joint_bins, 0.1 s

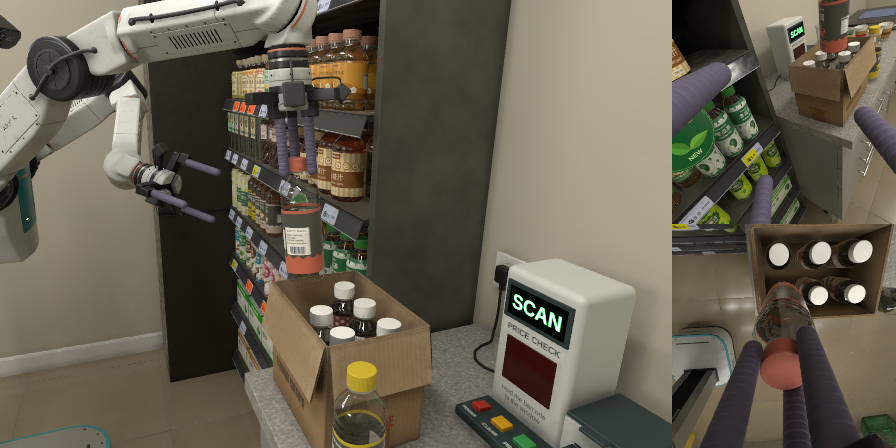R joints 143 27 -23 36 135 114 62, 619 -664 401, 8 -6 -100, 70 -70 10, 35. L joints 126 -2 68 112 -150 -57 137, 518 -330 285, 63 -75 -18, -77 -64 0, 116. Torso joints 734. Camera 349 -1396 523, 41 87 -27, 91 -42 3

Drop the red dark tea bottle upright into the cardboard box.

127 128 129 128 129 127 129 0 128 128 128 128 128 128 128 255 128
